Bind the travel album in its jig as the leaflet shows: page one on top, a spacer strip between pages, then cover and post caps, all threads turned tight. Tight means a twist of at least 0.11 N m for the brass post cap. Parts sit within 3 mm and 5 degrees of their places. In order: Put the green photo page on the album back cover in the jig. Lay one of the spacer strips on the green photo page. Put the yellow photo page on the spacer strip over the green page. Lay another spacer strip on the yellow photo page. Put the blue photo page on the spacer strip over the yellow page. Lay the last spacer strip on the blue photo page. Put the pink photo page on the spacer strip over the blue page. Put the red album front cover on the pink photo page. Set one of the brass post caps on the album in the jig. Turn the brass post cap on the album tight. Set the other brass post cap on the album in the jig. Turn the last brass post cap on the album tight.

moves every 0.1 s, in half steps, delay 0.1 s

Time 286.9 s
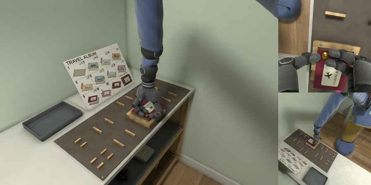C532 R513650432500600500415500553026t500473658i515525660m485519659e503462385

Ri500501500
R501496498t500503500i500498500m500502501
Ri500496500
R501494498
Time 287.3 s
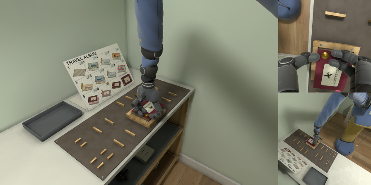C532 R513650432500600500415500553026t500475659i515525660m485523660e503462385

hold
R501492496
R501488496t500499500
R501482498
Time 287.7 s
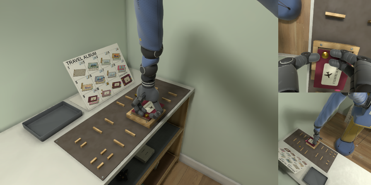C532 R513649432500600500415500553026t500475658i515524660m485523660e503461385

R501474498
R501472498
R503482499
R503492497
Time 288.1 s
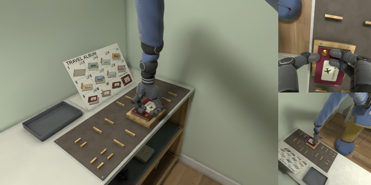C532 R512644432500600500415500553026t500475658i515524660m485523660e504457383

hold
hold
R499490510500482500500
R496484524500460500500e491514501
R490488539500436500500e482530502
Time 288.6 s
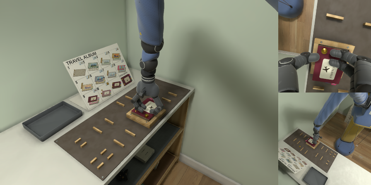C532 R512643434500600500408500540026t500475659i515524660m485523660e503457382

R488496553502418501500e470544500
R486498559502410501500e466552501
R485496560500408500500e469554504
R486496559500408500500e472556507
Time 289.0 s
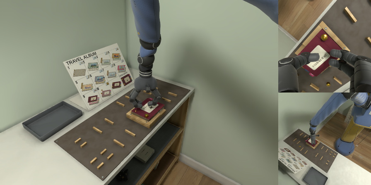C532 R509643447500600499403500475026t500475659i515524660m485523660e496466381

R486496559502408501500e474560508
R486496557502410501500e476562508
R486498557502410501500e481564512
R486498557502408501500
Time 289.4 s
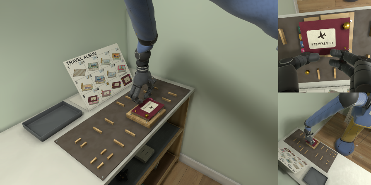C532 R505643461500600500442500418026t500475659i515524660m485523660e490477381

R486498557502408501500
R486496559502408501500
R486496559502408501500
R486496557499410502500
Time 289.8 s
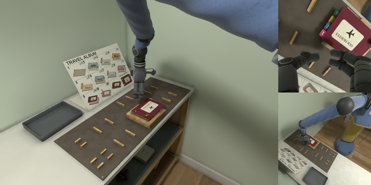C532 R502643474501600500509500400026t500475659i515524660m485523660e487491383

R486496557499410502500
R487498559502408501500
R488498557502408501500e521566537
R488504553501416503500e528568542
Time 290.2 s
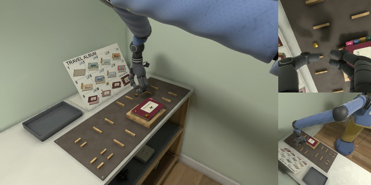C532 R499643488501600500572499430026t500475659i515524660m485523660e488504389

R490514545501428503500e528572540
R494524528501454503500e525558532
R496526511501478503500
R500514500
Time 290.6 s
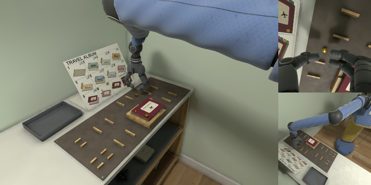C532 R497648495500600499592499462026t500475659i515524660m485523660e492515394

R503502497
hold
hold
R501516496
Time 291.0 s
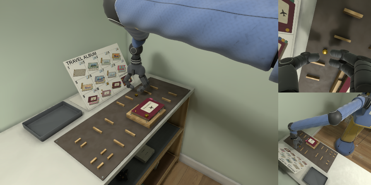C532 R497649495500600500593500462026t500475659i515524660m485523660e492515394

R500534494
R500540494
R499536496
R501526496
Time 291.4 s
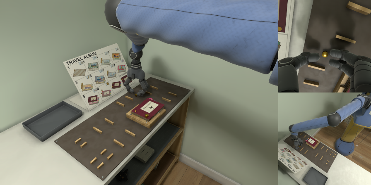C532 R497658495500600500592500462026t500475659i515524660m485523660e492522395

R501514496
R501504496
hold
hold
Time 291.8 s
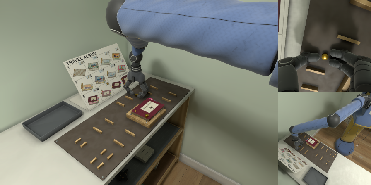C532 R497659495500600500592500462026t500475658i515523660m485523660e492523395

Rt500504500i500496500m500496500
Rt500505500
Rt500505500i500495500m500495500
Rt500503500i500496500m500496500
Rt500503501i500496501m500496501
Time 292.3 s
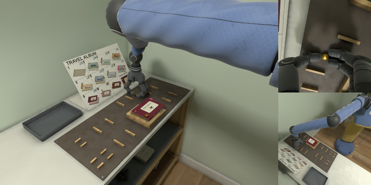C532 R497660495500600500592500462017t500480658i515519659m485519659e492523395

Ri500496501m500496501
Rt500503500i500496500m500496500
Rt500504500i500495500m500495500
Rt500499500i500499500m500498500
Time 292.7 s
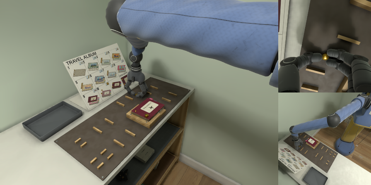C532 R497659495500600500592500462010t500482659i515515660m485514660e492523395

Rt500501499
Rt500502498i500499499m500499499
hold
Rt500503499i500498499m500498499
hold
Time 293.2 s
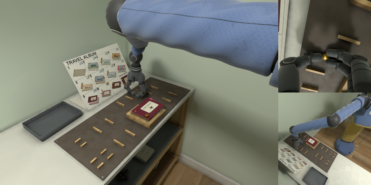C532 R497660495500600500592500462008t500483658i515514659m485513659e492523395

hold
R501490498
R501480498
R501464496
R502450494500498500500
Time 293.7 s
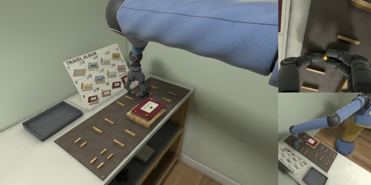C532 R497657495500600500592500462008t500483658i515514659m485513660e492521394

R502434488500488500500
R503430480500472500500
R506450464500448500500e480492478
R507478450499426497500
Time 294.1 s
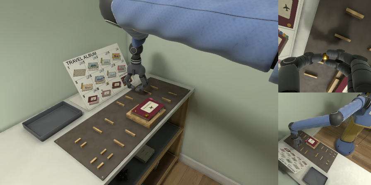C532 R497644492499600500597501477008t500483658i515514659m485513660e486514388

R507494445501416498500
R507498443501416498500
R509500444498416499500
R509498444498416499500e475538468
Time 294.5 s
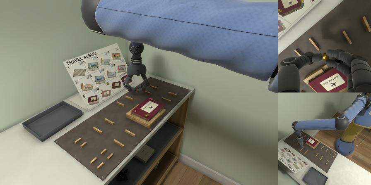C532 R498643480500600501592500539008t500483658i515514659m485513660e476522376

R509498444500414500500e474538465
R506498443500416500500e475540462
R507498443499416497500e479540465
R507498443499416497500
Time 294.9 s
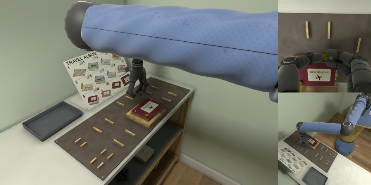C532 R500643468499600501550500587008t500483658i515514659m485513660e469528365

R507500445500420500500e481528464
R505496449500422500500e485496471
R507494450498420499500e488490479
R508494448498420499500e490480481
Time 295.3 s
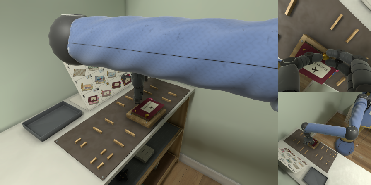C532 R500643457500600501490499600008t500483658i515514659m485513660e464529356

R508500448501424498500
R505498455501432498500e492442487
R504508465499448497500
R501510479498470499500
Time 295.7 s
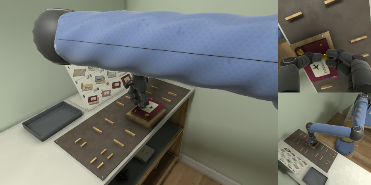C532 R502644447500600500440499580008t500483658i515514659m485513660e461521351

R502514488500488500500
R501502496500496500500
hold
hold
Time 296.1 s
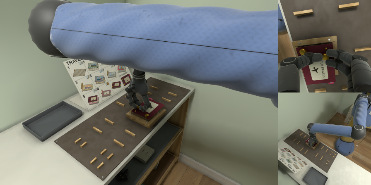C532 R502646445500600500432500574008t500483658i515514659m485513660e461523350

R501496498e504488512
hold
R499496496
R491500488
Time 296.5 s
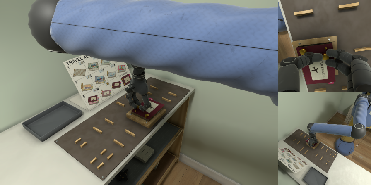C532 R502646445500600500432500574008t500483658i515514659m485513660e461521351

R484500484500502500500
R485500484
R488500485
R494504492
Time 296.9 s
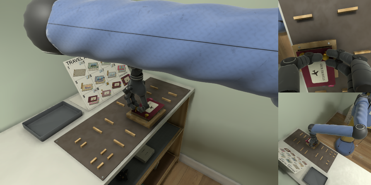C532 R499647442500600500433501574008t500483658i515514659m485513660e460521348

R499504497
R503504499
R501502498
R501502498
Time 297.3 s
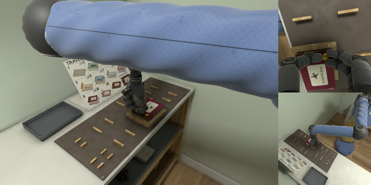C532 R498649442500600499433501574008t500483658i515514660m485513659e460522348

hold
hold
R501500498500544500500e504488512
R499500496500586500500t500504499i500497500m500497499
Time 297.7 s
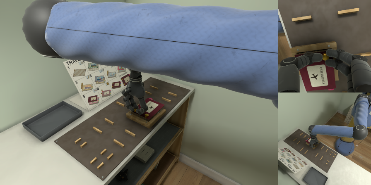C532 R498649442500600500444500583008t500483658i515513659m485513659e460521348

R499498496500598500500e509462518
R499498497500600500500i500497499
R497500497500602500500e512462521
R496498499500600500500
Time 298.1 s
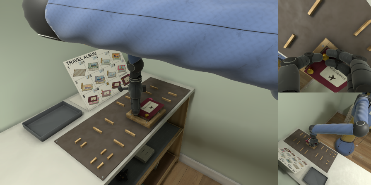C532 R498649441500600500516500599007t500483658i515513660m485513659e462511351

R498498499500598500500e518462528
R498498499500600500500
R498498499500602500500
R497498501500600500500e520462528
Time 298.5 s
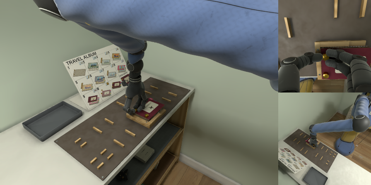C532 R497649442500600499580500561007t500483658i515513659m485513659e465502356

R497498501502600501500
R497498501502600501500e527458533
R499498502500600500500
R499498502500602500500
